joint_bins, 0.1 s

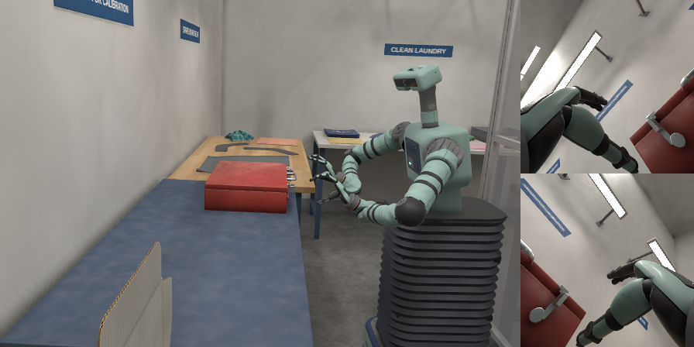R joints 54 52 -80 122 -30 -120 141, 517 -154 89, 99 -9 -12, 12 -1 99, 81, tips 12 -10 103, 18 89 104, 4 89 106. L joints 48 57 -75 123 -38 -110 142, 517 182 86, 99 5 -11, -11 0 -99, 81, tips 12 10 103, 18 -89 104, 3 -89 105. Torso joints 187. Base. Camera 709 1849 528, 1 -97 -23, -100 -2 4

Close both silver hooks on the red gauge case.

128 128 128 126 129 129 129 255 128 128 128 128 128 128 128 128 128 128 127 128 126 128 129 129 255 128 128 128 128 128 128 128 128 128 128 113 128 128
